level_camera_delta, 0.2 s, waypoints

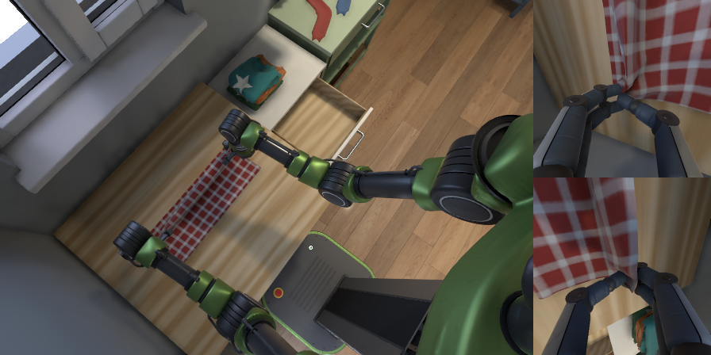R -89 1103 431, -33 91 26, -72 -42 56, 0, tips 0 -1 140, 12 6 145, -12 5 145. L -349 1102 96, -33 91 25, 61 41 -68, 0, tips 0 2 140, 12 -9 145, -12 -2 143. Base. Camera 1918, 3 96 28, 100 -3 0

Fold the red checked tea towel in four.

R498502502499500498500t500514492i500485492m500486493 L499502502499500499500t500486492i500517492m500509495 B500500500
